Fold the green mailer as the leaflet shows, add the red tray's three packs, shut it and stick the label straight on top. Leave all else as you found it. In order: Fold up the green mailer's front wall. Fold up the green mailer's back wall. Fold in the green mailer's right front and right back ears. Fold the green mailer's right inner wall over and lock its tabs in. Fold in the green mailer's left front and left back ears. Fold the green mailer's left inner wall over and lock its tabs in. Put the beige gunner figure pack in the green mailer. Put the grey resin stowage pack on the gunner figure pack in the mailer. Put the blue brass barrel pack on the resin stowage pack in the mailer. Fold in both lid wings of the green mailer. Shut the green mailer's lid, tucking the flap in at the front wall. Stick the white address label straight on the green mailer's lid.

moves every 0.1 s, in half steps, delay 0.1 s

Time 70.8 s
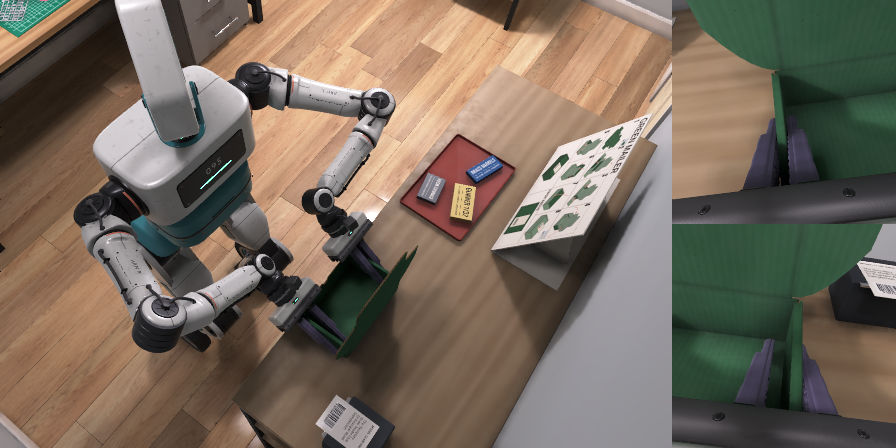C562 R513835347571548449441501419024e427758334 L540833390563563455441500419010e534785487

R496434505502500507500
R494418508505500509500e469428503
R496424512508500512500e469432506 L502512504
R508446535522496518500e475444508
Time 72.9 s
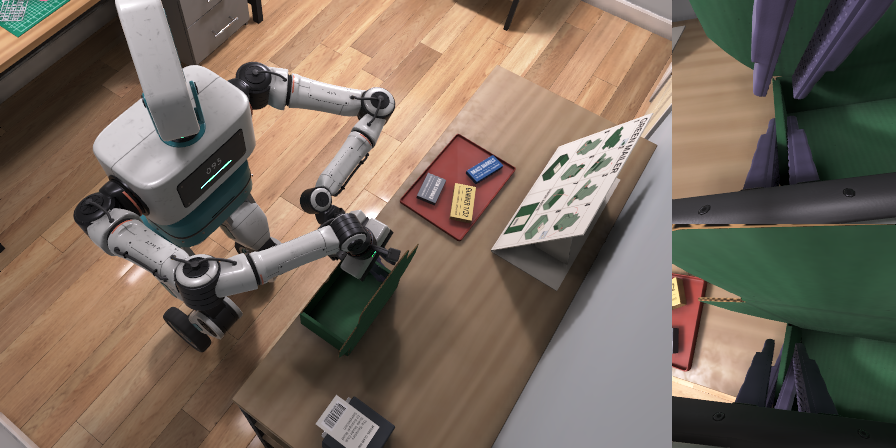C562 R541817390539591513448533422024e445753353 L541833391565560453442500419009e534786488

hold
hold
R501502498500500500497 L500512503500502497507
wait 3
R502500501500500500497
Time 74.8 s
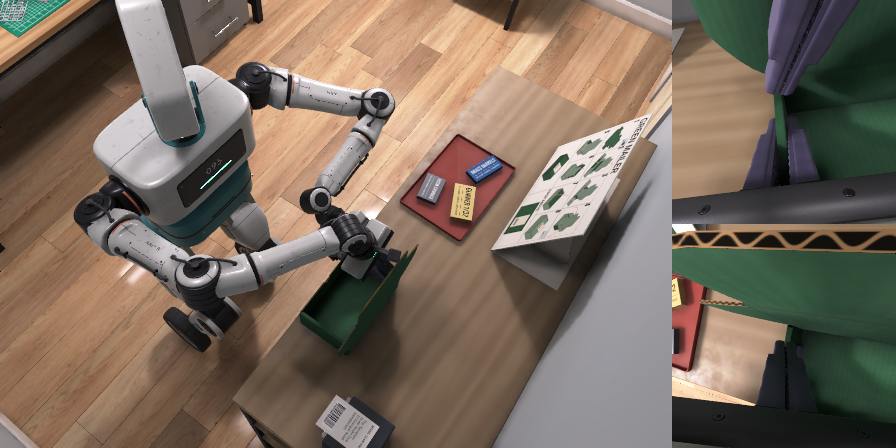C562 R541816390539591513448534422001e445753353 L541833391565559453441500419009e534786488

R503514505
R505522507
R505524504
R503528503
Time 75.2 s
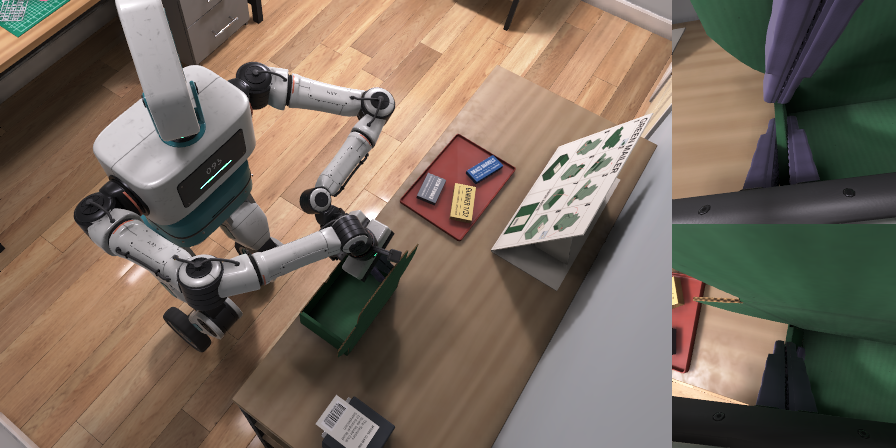C562 R542820391539591513448534422001e446755353 L541833391565559453441500419009e534786488

R502530501
R502544501
R502556501
R502560501
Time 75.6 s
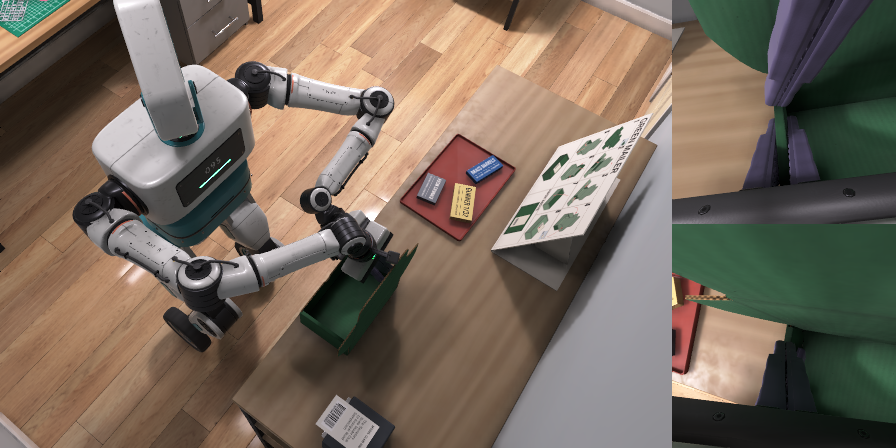C562 R542821391541590514448535422000e446756353 L541834391565559452441499419010e534786489

R500560500
hold
hold
L500506500501500498508
R502560501
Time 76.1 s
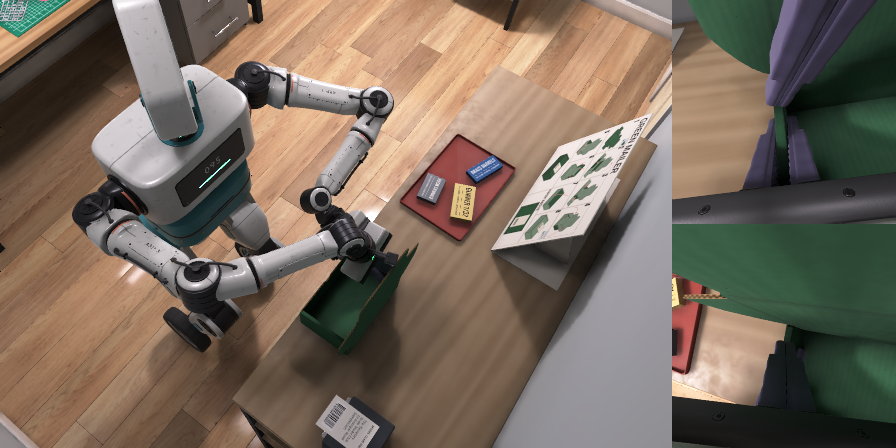C562 R542821391542590514449536422000e445756352 L541834391565559452441500419010e534786489

hold
hold
L500506500502500501500
hold
hold
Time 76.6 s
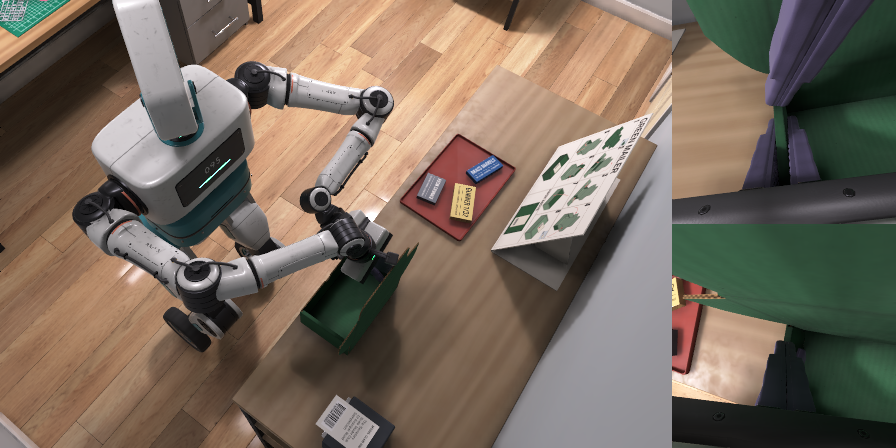C562 R542821391542590514449536422000e446756352 L541834392565558452441500419010e534787489

R480524502497500507540 L500506500502500501540
R460488501e480468487 L500506500502500501540
R447460496501504506500 L501500498501500498540
R443442475506512505500 L498496499501500498540
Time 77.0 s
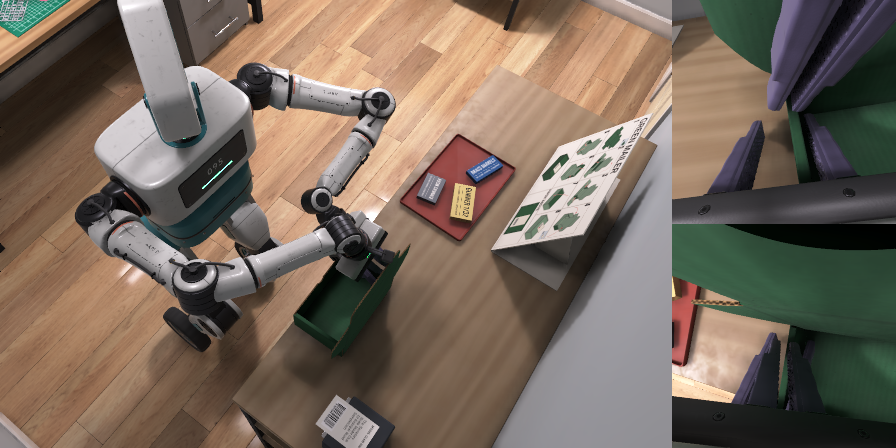C562 R535817391539591513446534423032e441751349 L541835392565559452441500419050e534787489

R439460445514522508500 L500498500500500500540
R435482422518532512500 L499496502502498501540
R429490412523536513500 L480466509503498505540
R428492411523538513500e423502443 L462430518507500511537
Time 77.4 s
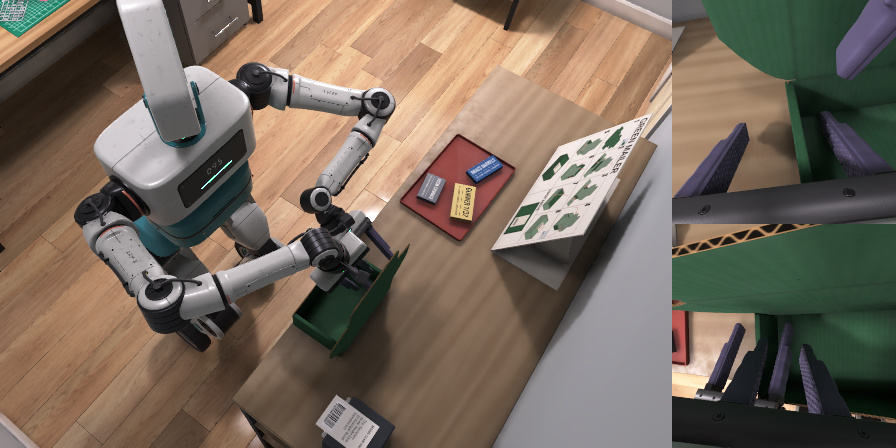C562 R523811378536592516431538438040e431749340 L540833392565560453441500419090e534786488

R428494411523538513500e424502451 L462420531507498516500
R431492411522536515500 L474426538505496522500
R431492411522536515500 L499442556501494534500
R432492412523538513500 L524454573496492546500
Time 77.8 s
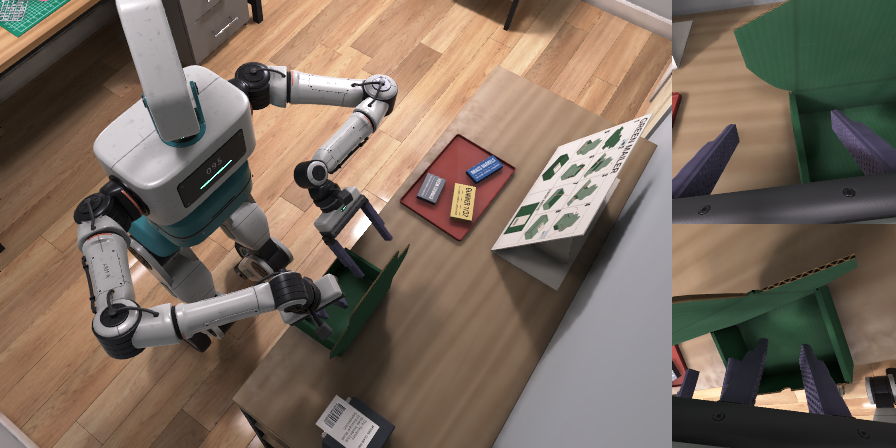C562 R507809359533592522414539467040e413750329 L534816399556570456443495418125e535777490

R432492412523538513500 L540464581494488549500
R437492419520534513500e439506484 L551474577496488543500
R460496450511520509500 L572494571503488528500
R487500484503506503500 L594512568512486514500
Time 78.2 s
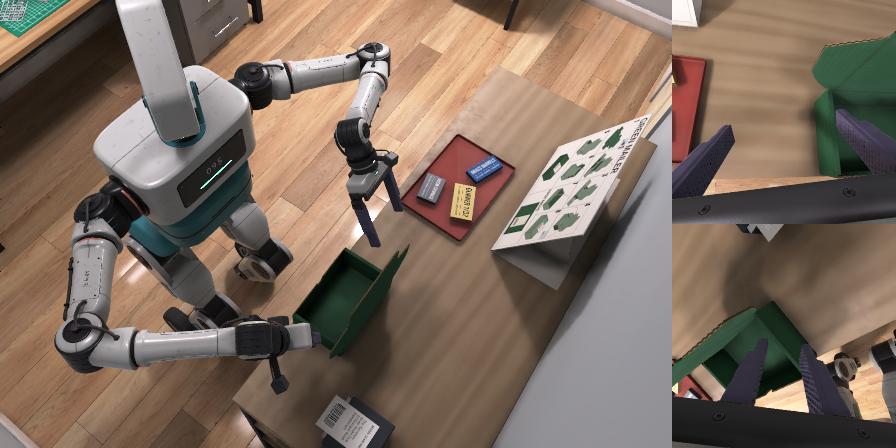C562 R492807340532590529406534498040e396752323 L546809418533585459456476414127e531773517

L605522567518486509500
L608520567521486506500
L610516568520486503500
L608514567519486502500
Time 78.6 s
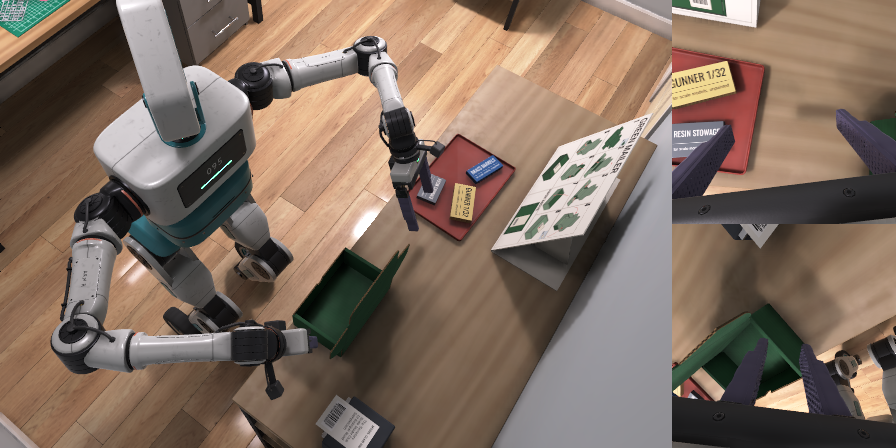C562 R492807340532590529406534498040e396753323 L566813431531591473465484408127e530773520

L602520562519486502500
L596530557517486501500
L588538553517488501500
L578542547514490501500
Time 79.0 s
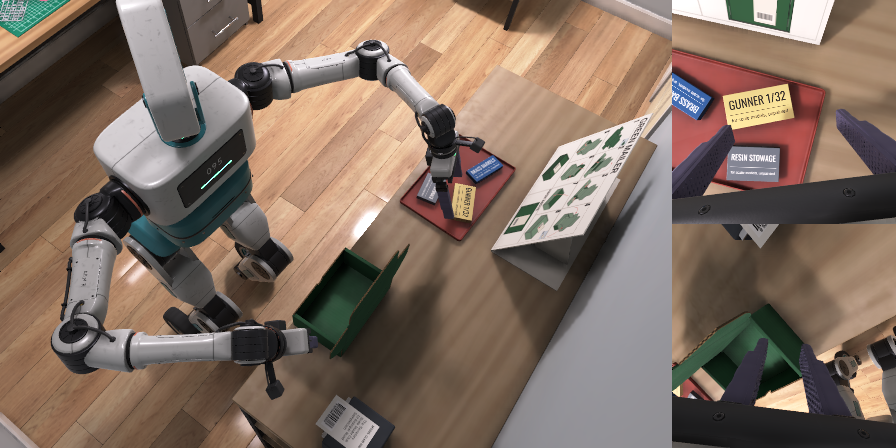C562 R492807340532590529406534498040e396753323 L588818444530594487475495403127e532773516

L546528526508494499500
L515510507
hold
hold
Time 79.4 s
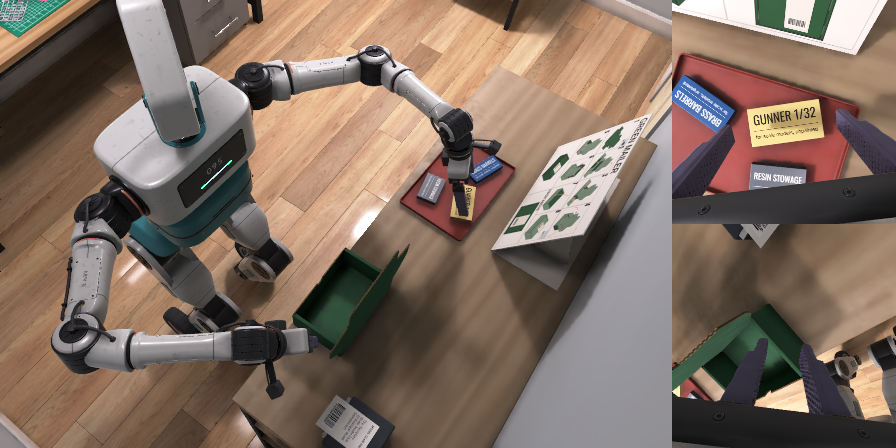C562 R492807340532590529406534498040e396753323 L597823449530595493478500402127e533774513

hold
hold
L500500500
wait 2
L504532498
L508558499
